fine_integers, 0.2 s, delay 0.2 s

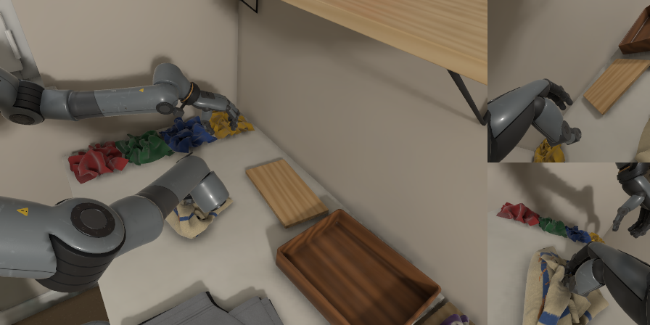R 528 121 52, -17 24 -95, 26 94 20, 0, tips 17 43 122, 24 57 124, 6 58 124, -13 54 121. L 680 259 175, 22 7 -97, -97 14 -21, 49, tips 17 -14 123, 27 -79 124, 6 -80 124, -16 -80 121. Camera 405 -538 740, 31 70 -64, 92 -38 3
52820,12127,5212,-3606,-29011,-3324,0,1695,4290,12155,2441,5708,12427,560,5809,12406,-1316,5356,12092,68045,25919,17486,-19271,22040,-1405,4901,1659,-1413,12314,2651,-7931,12430,560,-7998,12447,-1554,-7992,12091

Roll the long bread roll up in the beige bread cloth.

54068,12135,4371,-4005,-28993,-3305,0,1789,4598,12043,2456,5363,12322,560,5790,12349,-1332,5341,12093,68042,25922,17467,-19273,22042,-1407,4940,1666,-1397,12314,2677,-7945,12432,560,-8001,12441,-1578,-7956,12090
